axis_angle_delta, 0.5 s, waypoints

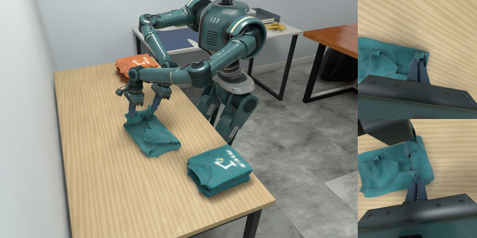R 438 76 880, 39 -3 -92, 9 -99 7, 4. L 560 90 881, 22 -4 -98, 11 -99 6, 4. Base. Camera 815 1182 1619, -34 -75 -57, -91 42 0

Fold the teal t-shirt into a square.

right position: 0.0 0.0 0.0; rotation: -0.94 -0.01 -0.33 0.1; gripper: 0.0
left position: 0.0 0.0 0.0; rotation: -0.98 0.06 -0.18 0.1; gripper: 0.0
base: -0.5 8.0 0.0
